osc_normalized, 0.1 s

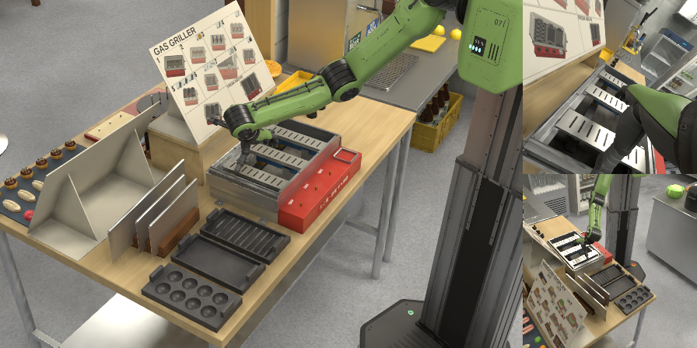R 389 -488 953, 2 -9 -100, -94 -33 1, 96, tips 15 -30 113, 21 125 111, 4 127 112, -13 125 110. Base. Camera 1275 704 2008, -49 -63 -60, -79 61 0

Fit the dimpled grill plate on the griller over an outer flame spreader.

[0.000, 0.000, 0.000, 0.000, 0.000, 0.000, -1.00, 0.000, 0.000, 0.000, 0.000, -0.014, 0.013, 0.000, -0.015, 0.014, -0.001, -0.010, 0.009, 0.000, 0.000, 0.000]
